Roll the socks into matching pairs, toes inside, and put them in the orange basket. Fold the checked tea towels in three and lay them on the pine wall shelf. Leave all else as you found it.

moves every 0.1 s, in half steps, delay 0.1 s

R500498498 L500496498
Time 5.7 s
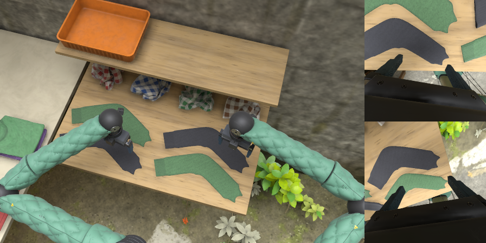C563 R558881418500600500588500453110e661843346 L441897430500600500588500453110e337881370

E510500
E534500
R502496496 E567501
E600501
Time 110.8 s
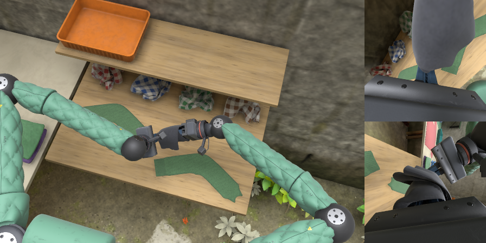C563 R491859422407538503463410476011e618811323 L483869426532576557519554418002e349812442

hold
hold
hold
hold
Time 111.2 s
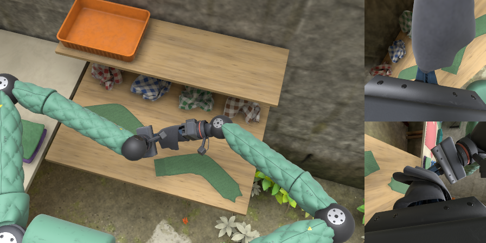C563 R491859422407538503463410476011e618811323 L483869427532576557519553418002e350812442

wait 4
L498496499500500500540
L498496499500500500540
L498496499500500500540
L497498497500500500540
L497498497500500500534
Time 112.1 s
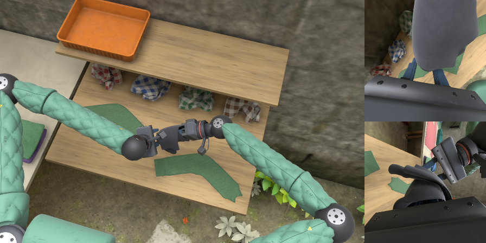C563 R491859422407538503463410476011e618811323 L483869427532576557519553418046e350812442

hold
hold
hold
hold
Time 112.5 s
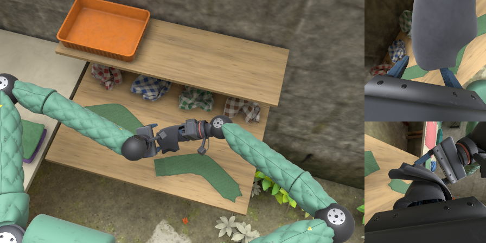C563 R491859422407538503463410476011e618810323 L483869426532576556519553418080e350812442

hold
L506494498
L512490498
L516488497499500498500
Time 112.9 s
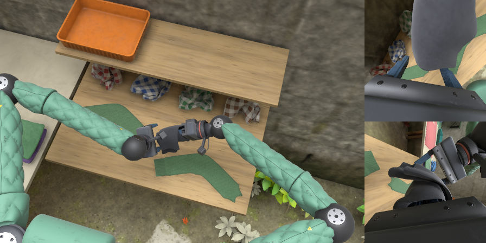C563 R491859422407538503463410476011e618810323 L483869426532576556519553418080e350812442

L516488497
L516488497
L514488498
hold
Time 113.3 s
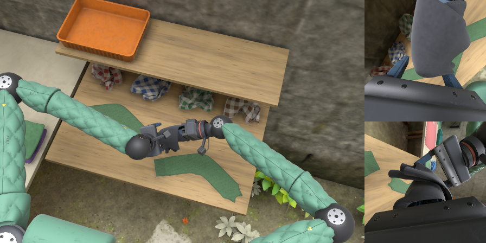C563 R491859422407538503463410476011e618810323 L487867426532576556519553417080e354811443

hold
L498496499
hold
hold
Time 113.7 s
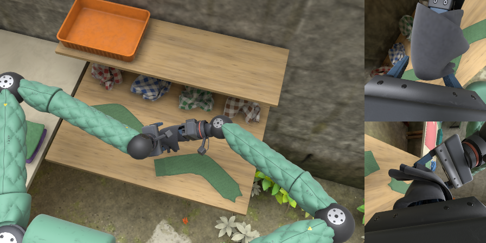C563 R491859422407538503463410476011e618810323 L488867426532576556519553417080e355811443

hold
hold
hold
L498498499502500499492
